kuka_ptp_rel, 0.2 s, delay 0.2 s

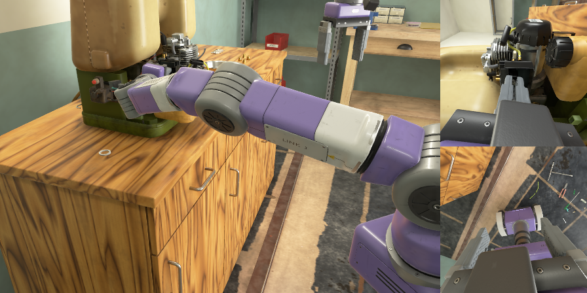R joints -30 33 3 73 -18 85 35, 458 3 1114, 0 0 -100, 0 -100 0, 94. L joints 37 62 20 42 67 54 146, 734 364 1040, 84 -55 0, 9 14 -99, 7. Torso joints 179. Camera -249 623 1315, 82 -36 -44, -39 -92 1

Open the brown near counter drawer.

L: PTP_REL {A1 0.78, A2 0.63, A3 2.27, A4 -0.42, A5 -1.80, A6 -0.45, A7 -23.73}
L: GRIP(0.5)
